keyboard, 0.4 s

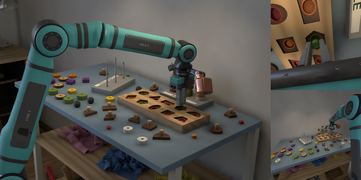R 205 626 1566, 0 100 0, 73 0 68, 19. Camera 1512, 0 34 94, 100 -1 0

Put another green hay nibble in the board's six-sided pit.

> f1 x3
